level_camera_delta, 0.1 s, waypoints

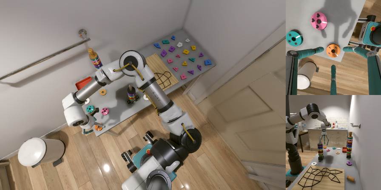R -304 897 127, 1 100 0, 34 0 -94, 67, tips 0 -40 200, 34 20 199, -34 20 199. Camera 1720, 0 93 36, 100 0 0

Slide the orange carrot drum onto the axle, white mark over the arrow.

R499503499500501501501i501500500m500499500
